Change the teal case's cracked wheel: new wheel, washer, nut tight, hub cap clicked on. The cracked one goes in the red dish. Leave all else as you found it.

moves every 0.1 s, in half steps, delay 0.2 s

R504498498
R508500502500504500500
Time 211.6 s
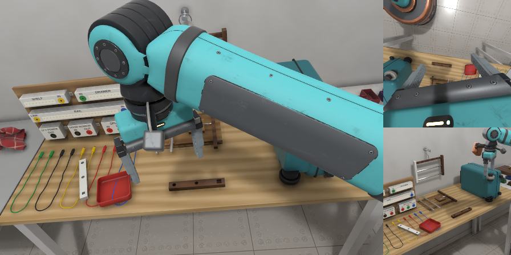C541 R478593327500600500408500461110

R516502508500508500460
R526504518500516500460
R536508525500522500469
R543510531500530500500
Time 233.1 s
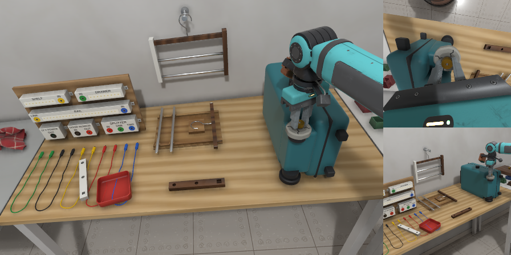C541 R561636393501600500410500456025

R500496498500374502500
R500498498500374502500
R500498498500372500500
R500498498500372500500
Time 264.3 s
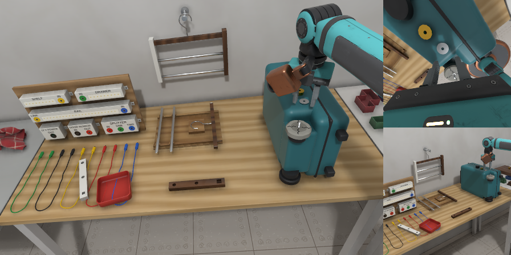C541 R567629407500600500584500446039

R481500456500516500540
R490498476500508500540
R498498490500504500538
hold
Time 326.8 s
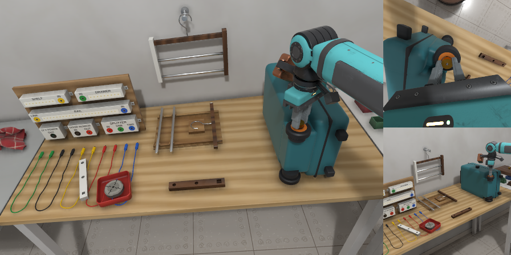C541 R561636393500600500413500451024

R502498498500628500500
R502498498500626500500
R502498498500626500500
R502498498500626500500
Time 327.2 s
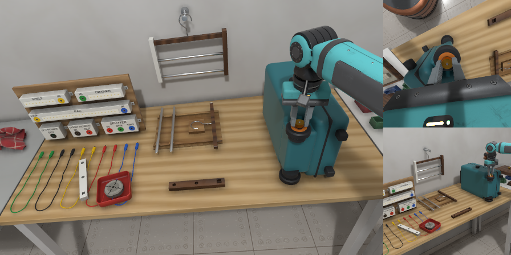C541 R561636393500600500404500527024

R500498498500628500500
R502498498500628500500
R502498498500628500500
R502498498500628500500
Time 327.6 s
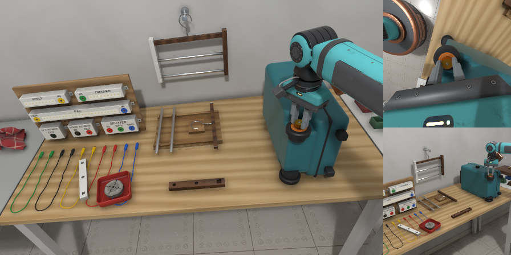C541 R561636393500600500451500587024

R502498498500626500500
R502498498500626500500
R502498498500626500500
R502498498500628500500
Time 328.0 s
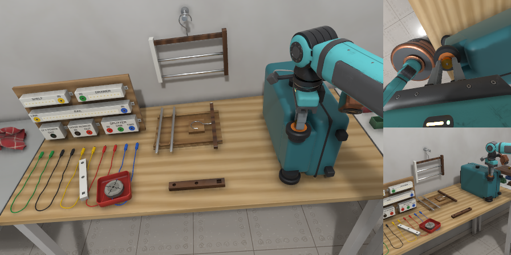C541 R561636394500600500527500596024

R502498498500604500500
R502498498500562500500
hold
hold
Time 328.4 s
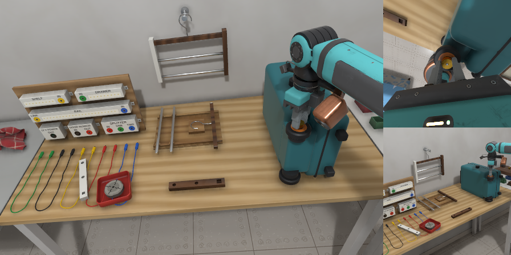C541 R561636394500600500583500555024

hold
R502498498500500500510
R502498498500500500509
hold
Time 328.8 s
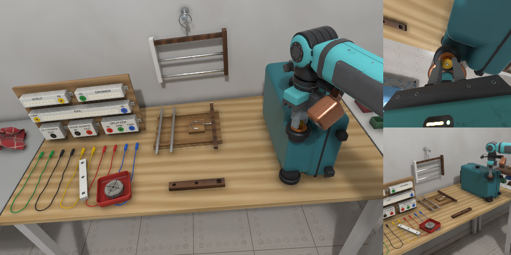C541 R561636394500600500586500551024

R500498498
R500498498500492500500
R500498498500456500500
R500498498500414500500
R500498498500386500500
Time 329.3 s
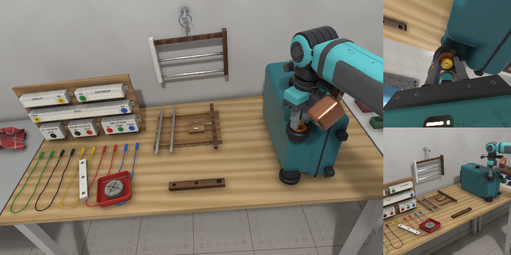C541 R561636394500600500586500552033

R500498498502376500500
R500498498502374500500
R500498498502372500500
R500498498500372500500
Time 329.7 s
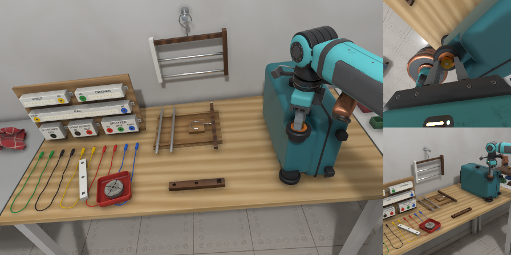C541 R561636394500600500542501591033

R500498498500372500500
R502498498500372500500
R502498498502374500500
R500498498502374500500
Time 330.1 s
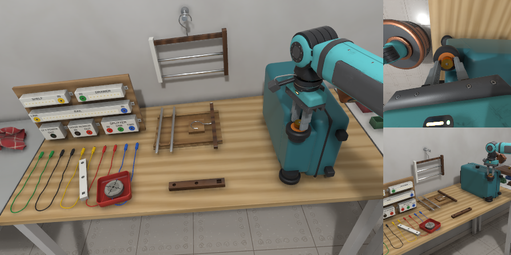C541 R561636394500600499465500594033

R500496498502374500500
R500496498502372500500
R500498498500372500500
R500498498500372500500
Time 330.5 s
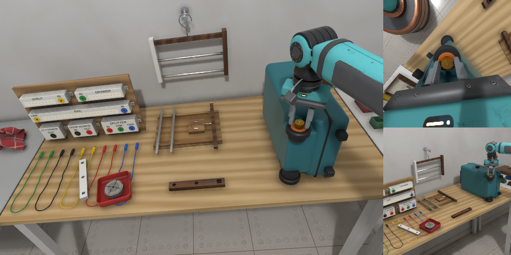C541 R561636394500600500409500542033

R500498498500374500500
R502498498500374502500
R502498496500374502500
R500498498500372502500
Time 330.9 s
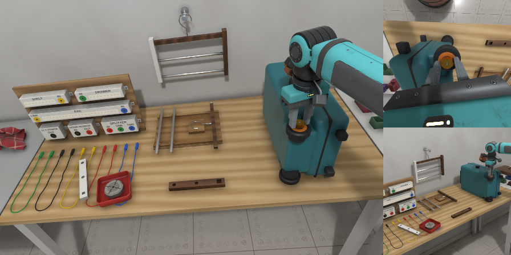C541 R561636394501600500406500465033

R500498498500372500500
R500498498500374500500
R500498498500374500500
R500496498500374502500
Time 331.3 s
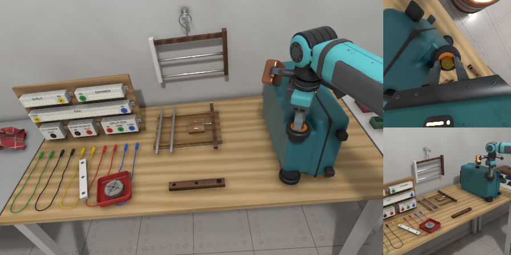C541 R561636394500600500459500409033

R500496498500372502500
R502498498500372500500
R502498498500372500500
R500498498500374500500
